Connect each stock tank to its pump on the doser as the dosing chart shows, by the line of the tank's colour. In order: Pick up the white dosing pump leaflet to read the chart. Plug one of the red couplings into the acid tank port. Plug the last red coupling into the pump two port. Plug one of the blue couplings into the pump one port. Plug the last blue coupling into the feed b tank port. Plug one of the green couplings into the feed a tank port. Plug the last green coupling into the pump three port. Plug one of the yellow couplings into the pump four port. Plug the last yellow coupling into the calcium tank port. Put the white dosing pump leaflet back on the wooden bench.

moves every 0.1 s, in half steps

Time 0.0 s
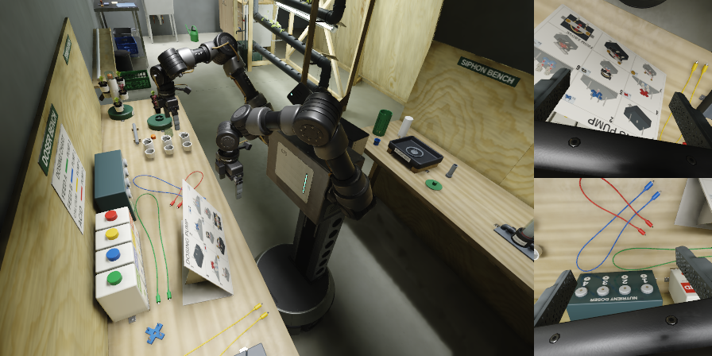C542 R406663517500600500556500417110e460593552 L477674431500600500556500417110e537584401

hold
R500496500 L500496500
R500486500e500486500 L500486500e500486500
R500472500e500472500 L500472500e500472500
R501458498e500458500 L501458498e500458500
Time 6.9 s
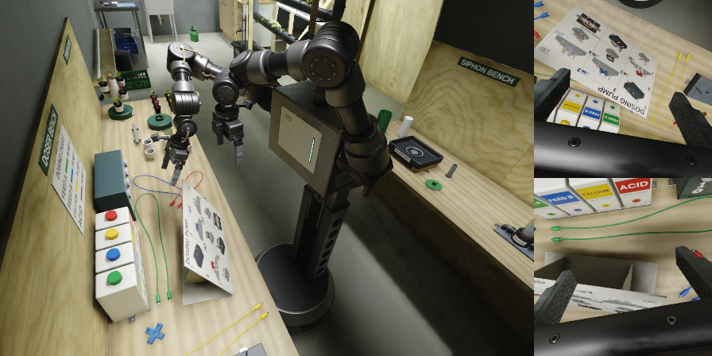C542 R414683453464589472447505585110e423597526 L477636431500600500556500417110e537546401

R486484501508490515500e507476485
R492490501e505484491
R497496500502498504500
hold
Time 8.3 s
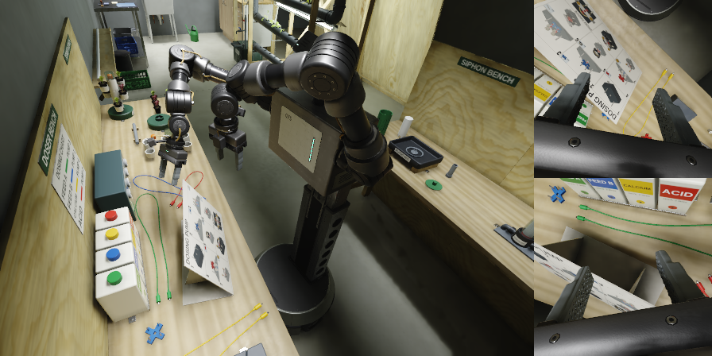C542 R417683443482587455420514559063e422603532 L479641422503600505582500443063e535550389

R534508435486428473500 L509538430511424496466
R537508437490426471500 L511538431511424496500
R539508438493428471500 L511538431513424497500
R535514446495432472500 L509538430511424499500e525536411
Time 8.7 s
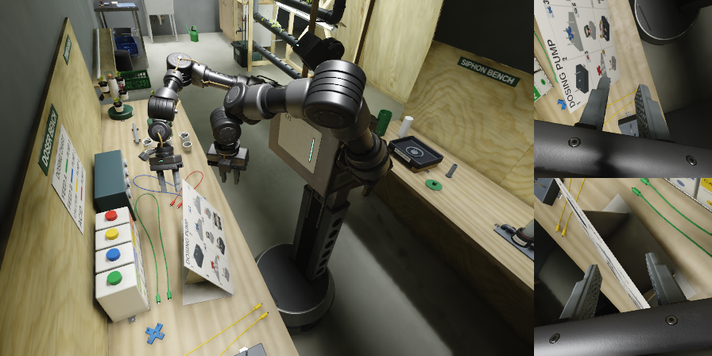C542 R424684431522584450407533515050e420608526 L481649409501599514600500490029e536557370

R531520453498440475500 L508538428512422502500e532536415
R527528465502450478500 L507538430512422502500e537538419
R521532475503462484500 L507538430512424505500e542540423
R512534486501476490500 L507538430510424506500
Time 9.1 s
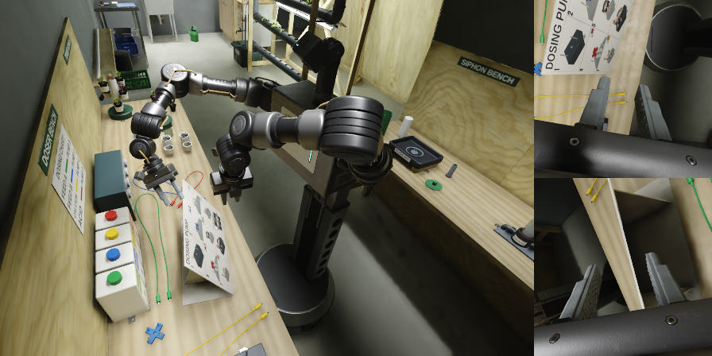C542 R429689424550578462413547483050e420612508 L482656395491597521591500541029e543565354

R505532494501488496500 L505536429509424508500
R503522500 L504536430509422508500
R502512501 L504536430508424509500
L505538426507422511500
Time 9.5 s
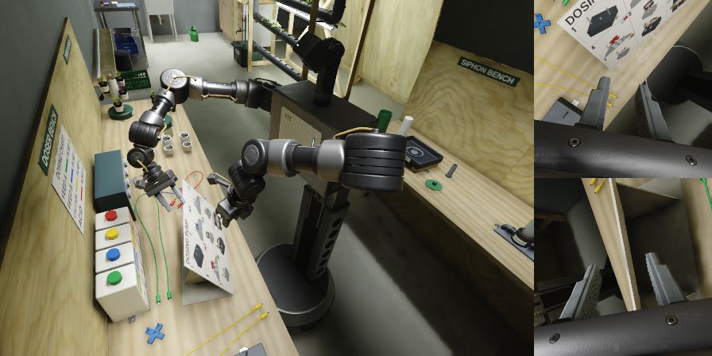C542 R430694423553577465415549478050e420615503 L482663381475595518559500581029e551573342

R500502500 L506538424505422512500e538546451
L507538423504422511500e534544456
R500500500 L506536421503424513500e524538468
L506536421500424513500e515538473
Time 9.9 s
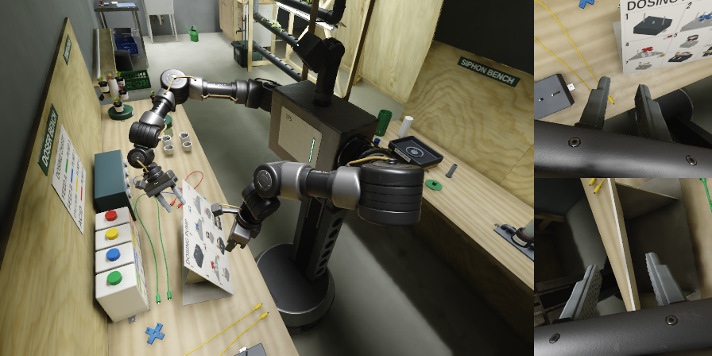C542 R430694423553577465415549478050e420615503 L483671366462592505511500599029e558581334

L507536423498424512500e505542475
L508534426498428512500e494534485
L509532430497432510500
L508526441495444509500
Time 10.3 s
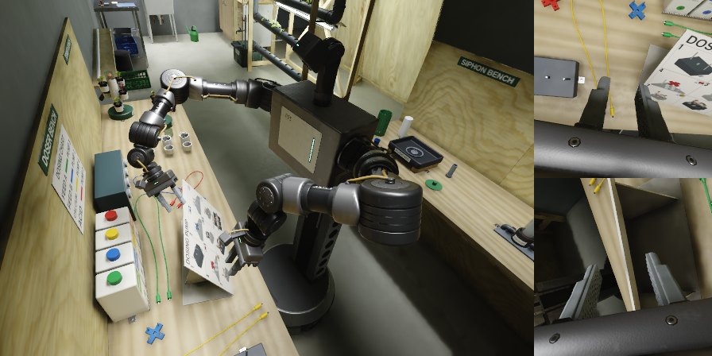C542 R430694423553577465415549478050e420615503 L485678351458589484464499593029e558587330

L508520457495458506500e480516499
L505512473496474505500e488520495
L502506486499486502500e494518495
L500502494500494500500e497510497
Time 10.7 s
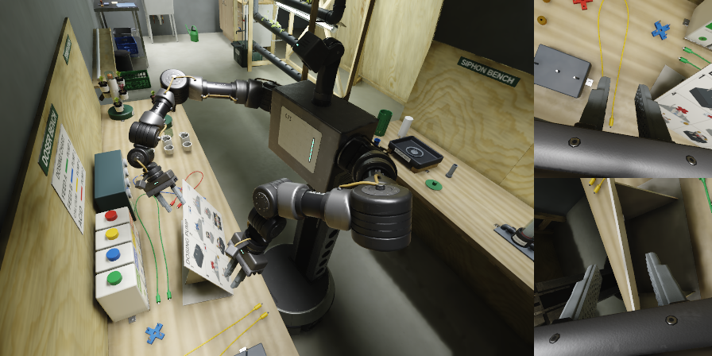C542 R429694423553577465415549478050e420615503 L486681345459587473445500584029e555591330

L501500498
hold
hold
hold
